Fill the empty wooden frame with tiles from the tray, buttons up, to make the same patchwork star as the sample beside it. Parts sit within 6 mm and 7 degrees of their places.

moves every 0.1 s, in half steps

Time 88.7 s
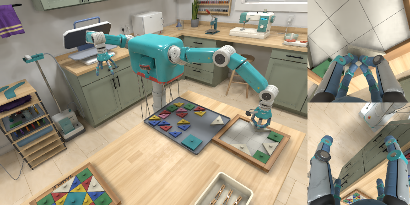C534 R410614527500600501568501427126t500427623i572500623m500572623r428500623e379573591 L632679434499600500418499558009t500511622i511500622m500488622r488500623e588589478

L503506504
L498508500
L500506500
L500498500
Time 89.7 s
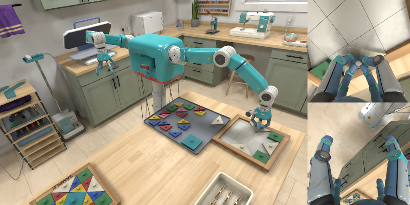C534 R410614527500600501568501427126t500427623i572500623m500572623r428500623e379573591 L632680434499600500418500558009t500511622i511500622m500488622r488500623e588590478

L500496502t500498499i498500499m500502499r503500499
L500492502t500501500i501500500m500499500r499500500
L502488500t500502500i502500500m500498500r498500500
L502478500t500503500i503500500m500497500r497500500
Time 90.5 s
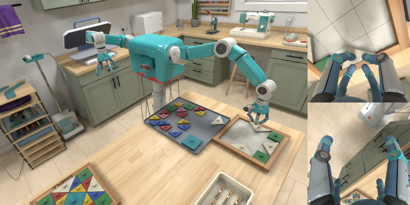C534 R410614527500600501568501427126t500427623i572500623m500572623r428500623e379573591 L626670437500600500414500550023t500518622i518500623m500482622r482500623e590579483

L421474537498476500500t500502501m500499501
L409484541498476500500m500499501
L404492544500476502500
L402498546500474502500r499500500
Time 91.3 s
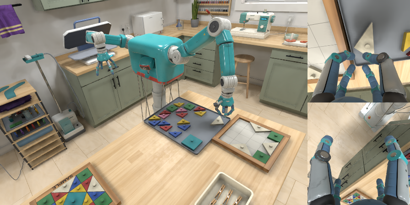C534 R410614527500600501568501427126t500427623i572500623m500572623r428500623e379573591 L587669455500600500401500515026t500520623i519500623m500480623r480500623e583556495

L455512522500482502500
L478508512500490500500
hold
hold
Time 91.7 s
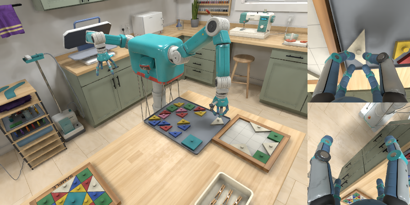C534 R410614527500600501568501427126t500427623i572500623m500572623r428500623e379573591 L583671457500600500400500509026t500520623i519500623m500480623r480500623e580555494

hold
hold
L498514500500500502500
L496532499
L500538498
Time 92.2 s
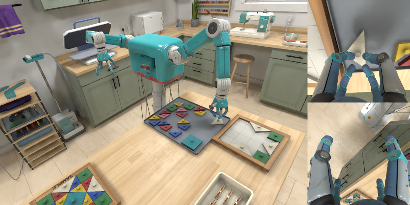C534 R410614527500600501568501427126t500427623i572500623m500572623r428500623e379573591 L582674457500600500400499509026t500520623i519500623m500480623r480500623e581557491

L502534500t500495500i497500501m500505500r504500501
L500524502t500494500i496500501
L500514502t500494500i496500500m500506500r505500500
L500506502t500494500i494500500m500506500r506500500
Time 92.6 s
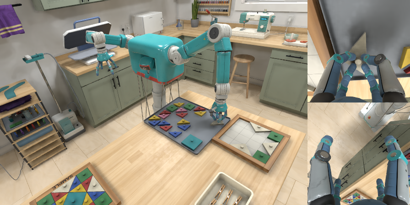C534 R410614527500600501568501427126t500427623i572500623m500572623r428500623e379573591 L583680457500600500400500509017t500515624i517500624m500484623r483500624e582562488

L500502500t500497499m500503499r504500499
Lt500496498i493500497m500506497r507500497
Lt500493496i490500494m500511494r511500494
L502488502t500491495i488500493m500513493r513500493
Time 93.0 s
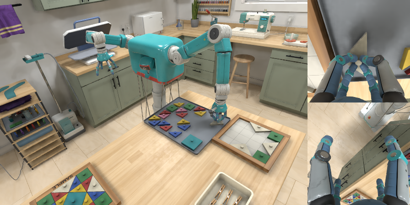C534 R410614527500600501568501427126t500427623i572500623m500572623r428500623e379573591 L582681457500600500400500509010t500511623i512500622m500487623r488500623e582562488

L502474502
L500460502r511500494
L502452500
L512456486
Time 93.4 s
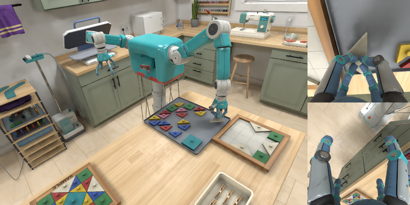C534 R410614527500600501568501427126t500427623i572500623m500572623r428500623e379573591 L583673457500600500400500509009t500511622i512500622m500488622r489500622e581557492

L523466470
L535476452500502500500
L543484440
L547496438498502500500
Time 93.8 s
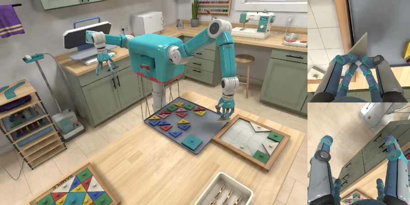C534 R410614527500600501568501427126t500427623i572500623m500572623r428500623e379573591 L589668447499600500400499510009t500511622i512500622m500488622r489500622e583559493

L543508442498504500500
L535516456
L523518470
L512520486500500500500
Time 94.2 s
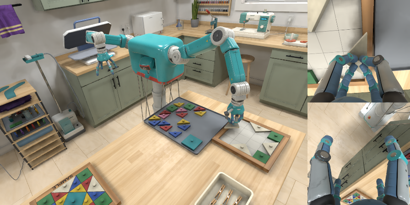C534 R410614527500600501568501427126t500427623i572500623m500572623r428500623e379573591 L597671437499600500401499511009t500511622i512500622m500488622r489500622e586567488

L506520497
L502512500
hold
hold
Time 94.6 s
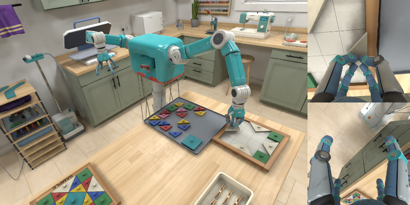C534 R410614527500600501568501427126t500427623i572500623m500572623r428500623e379573591 L597674436499600500401499511009t500511622i512500622m500488622r489500622e587570486

hold
L500498500
L500502498504498499500
L500506498506496497500
L500508500
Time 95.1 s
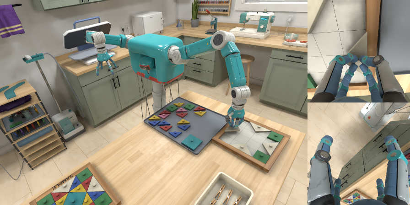C534 R410614527500600501568501427126t500427623i572500623m500572623r428500623e379573591 L597675436499600502400499510009t500511622i512500622m500488622r489500622e586571485

L500508502500500500500
L500508502
L500508500
L500508500
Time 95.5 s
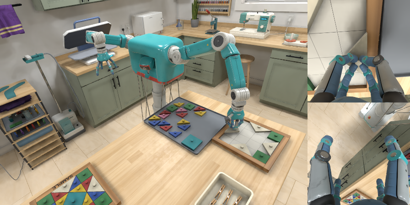C534 R410614527500600501568501427126t500427623i572500623m500572623r428500623e379573591 L597677436499600502400499510009t500511622i512500622m500488622r489500622e587572484

L498506502
L499504504
L500506502
L500508502
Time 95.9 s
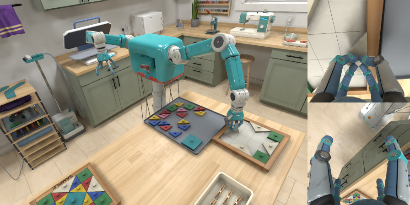C534 R410614527500600501568501427126t500427623i572500623m500572623r428500623e379573591 L597679436500600502400499510009t500511622i512500622m500488622r489500622e587573484

L500506502
L500498502t500493496i490500495
hold
hold
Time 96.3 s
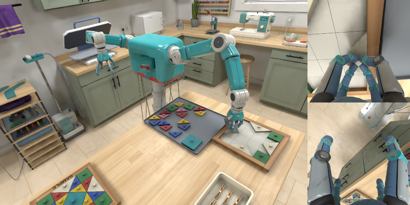C534 R410614527500600501568501427126t500427623i572500623m500572623r428500623e379573591 L597679436500600502400499510009t500511622i512500622m500488622r489500622e587573484

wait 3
Lt500496498i494500497m500507497r506500497
L500496502t500499500i499500500m500501500r501500500
L500492502t500501500i501500500m500499500r499500500
L500488500t500503500i502500500m500498500r497500500
L500478500t500504499i504500499m500497499r496500499
